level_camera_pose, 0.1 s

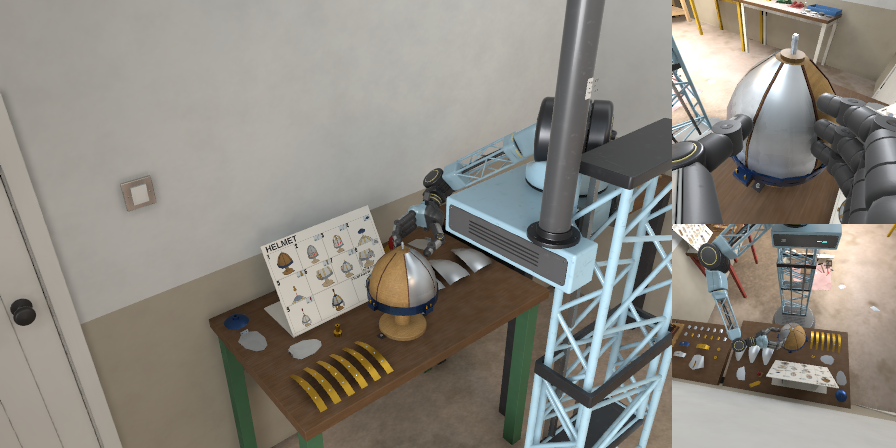R 183 961 1548, -40 35 -84, -91 -5 41, 67, tips 0 -47 176, 30 43 178, 0 44 178, -30 45 178. Base. Camera 1200, -3 49 87, 100 6 0
R546740637460535416409495541067t500500500i500500500m500500500r500500500 B500500500

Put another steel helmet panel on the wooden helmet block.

R546739639460535416409495541067i500501500r500498500
